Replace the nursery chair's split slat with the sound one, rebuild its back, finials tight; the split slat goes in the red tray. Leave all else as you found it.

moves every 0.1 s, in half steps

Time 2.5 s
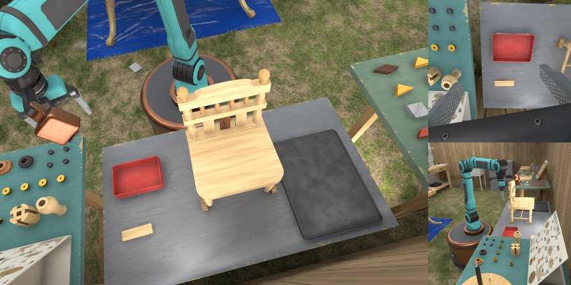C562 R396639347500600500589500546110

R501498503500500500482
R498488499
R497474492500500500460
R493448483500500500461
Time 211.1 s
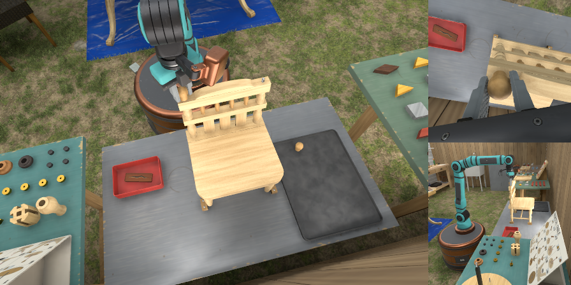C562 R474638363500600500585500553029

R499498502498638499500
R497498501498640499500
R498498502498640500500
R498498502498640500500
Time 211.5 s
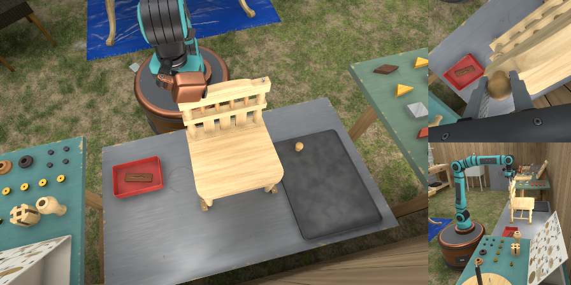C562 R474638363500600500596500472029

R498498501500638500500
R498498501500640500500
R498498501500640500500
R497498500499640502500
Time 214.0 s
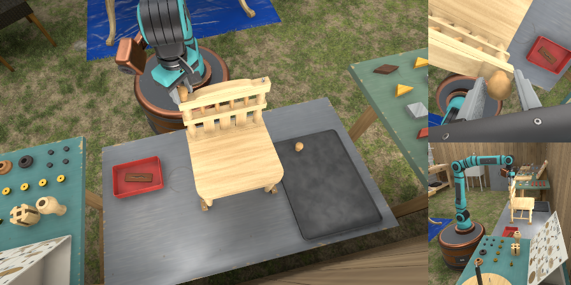C562 R474638363500600501446501416040

R498496504500362500500
R497498503498360501500
R498498502498360500500
R498498502498360500500
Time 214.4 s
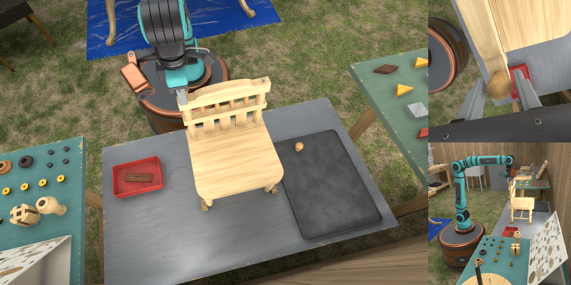C562 R474638363499600500526501403040

R499496502500360500500
R499498502500360500500
R497498503500362500500
R497498502499362498500
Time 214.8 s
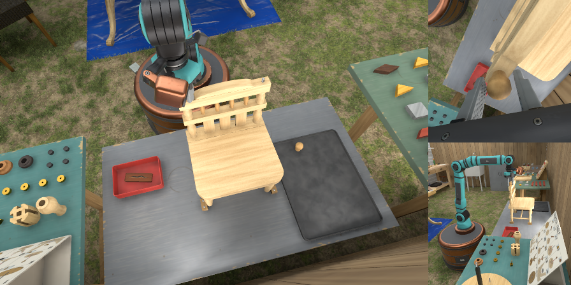C562 R474638363499600500589501454040

R497496504499362498500
R499496502499360498500
R498498502500360500500
R500498502500360500500
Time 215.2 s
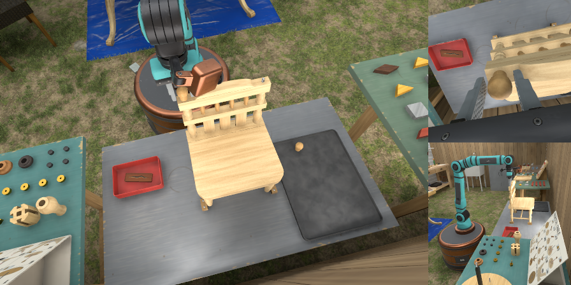C562 R474638363500600499594501535040

R499498502500362500500
R499496502501362498500
R499496501501362499500
R497496502500360500500
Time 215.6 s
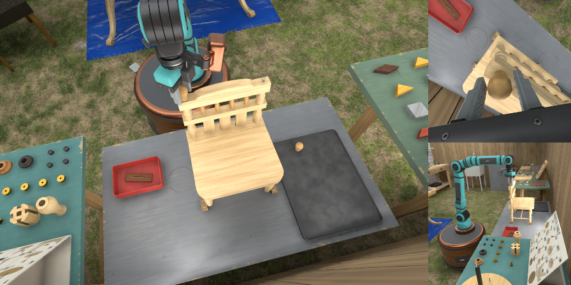C562 R474638363500600499537500593040

R499498503501360502500
R499498504500360502500
R500498502500362500500
R498498501500362500500
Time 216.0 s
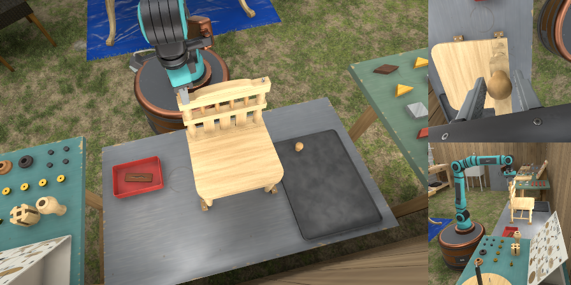C562 R475638363500600500456500590040

R496496503500362500500
R498498503502360501500
R500498503501368502500
R499498503501406502500
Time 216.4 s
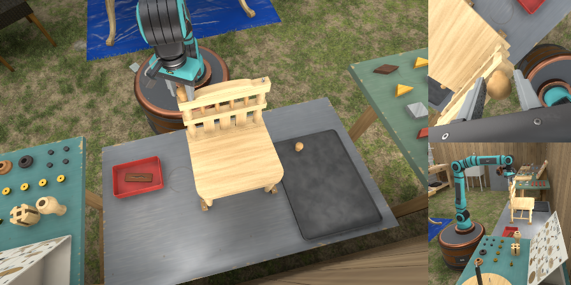C562 R474638363500600500404500529040

hold
R498496502498486500500
R498498502498498500460
R498498502
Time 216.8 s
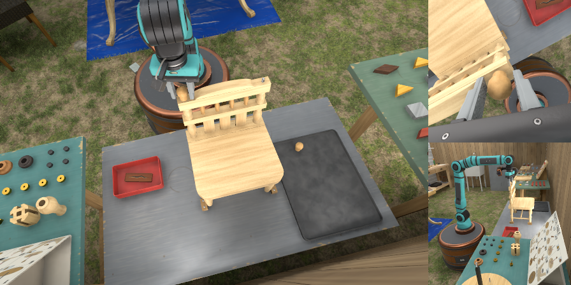C562 R474638363500600500400500507030

hold
hold
R498498502500508500500
R498498502500548500500
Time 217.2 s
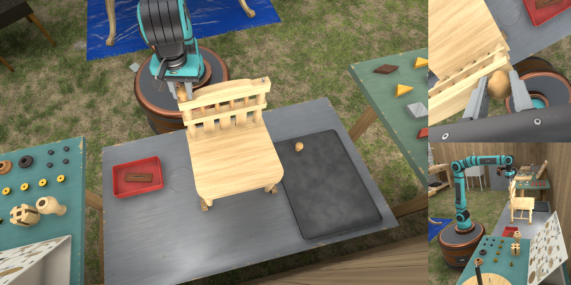C562 R474638363500600500400500510029

R498498502500592500500
R498498502500626500500
R499498503500636500500
R499498503500638500500
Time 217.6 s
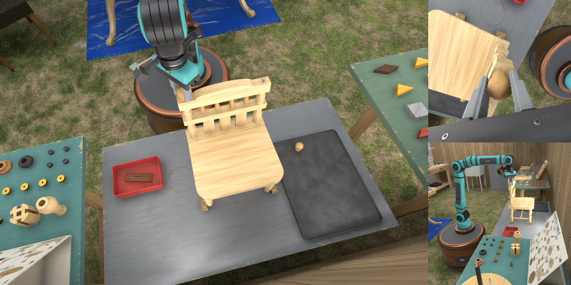C562 R474638363500600500431500573029

R498498501500638500500
R499498502501640498500
R499498502501640498500
R500498502500640498500
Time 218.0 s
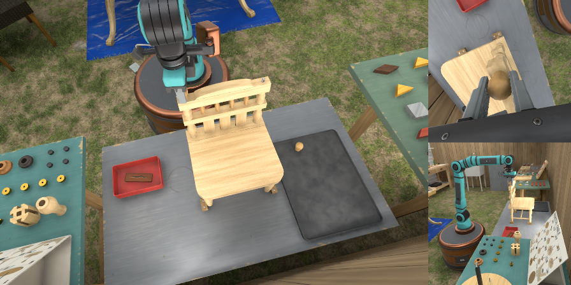C562 R474638363500600500508500600029

R498498502500638500500
R498498502500638500500
R498498501500640500500
R498498501499640498500
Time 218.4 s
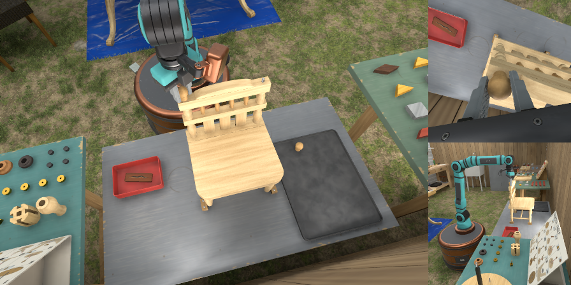C562 R474638363500600501579500561029

R499498501499640499500
R499498502498638499500
R497498501498640499500
R498498502498640500500
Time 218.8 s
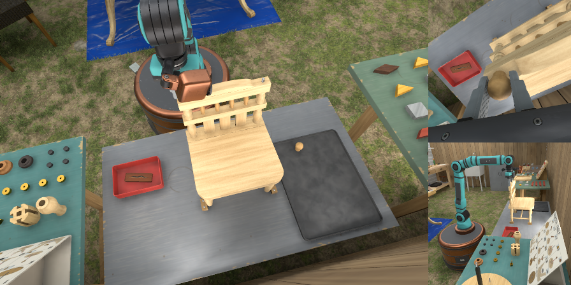C562 R474638363500600500598500483029

R498498500500640500500
R498498501500638500500
R498498501500638500500
R498498501498640501500
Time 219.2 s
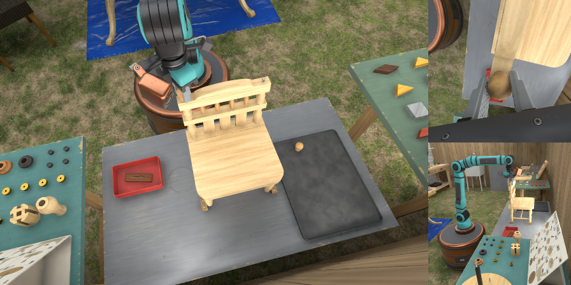C562 R475638363500600500554500416029

R497498500499640502500
R497498501499640502500
R498498501500638500500
R498498502500640500500
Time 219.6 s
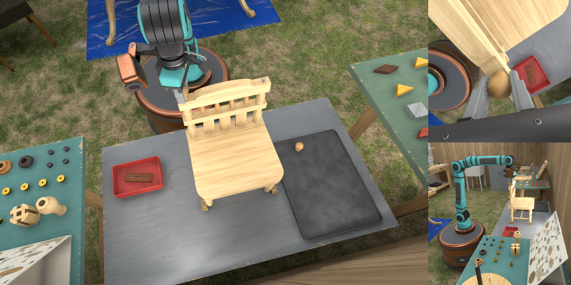C562 R475638363500600500473500404029

R496498503500640500500
R497498503500640500500
R497498502500632500500
R497498503500592500500
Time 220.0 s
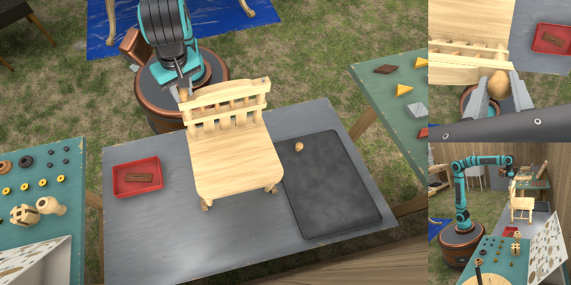C562 R475638363500600500412500453029

R498498503500548500500
hold
hold
hold
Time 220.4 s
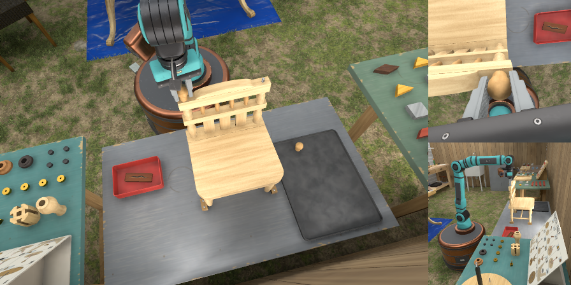C562 R475638363500600500407500465029

R497498503500500500511
hold
hold
hold
R499496502500492500500
